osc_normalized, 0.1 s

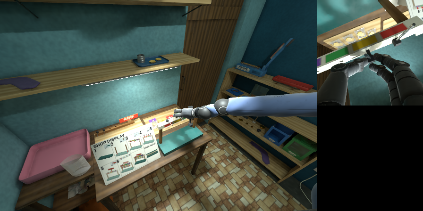R 771 -289 308, 72 31 -62, -7 92 38, 5, tips 0 -15 176, 15 17 178, -15 8 175. Base. Head -11 37. Camera 141 -25 909, 78 -14 -61, -18 -98 0

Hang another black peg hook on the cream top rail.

[-0.003, -0.003, -0.018, 0.000, 0.000, 0.000, 1.00, 0.000, 0.000, 0.000, 0.000, 0.000, 0.000, 0.000, 0.000, 0.000, 0.000, 0.000, 0.000, 0.000, 0.000]
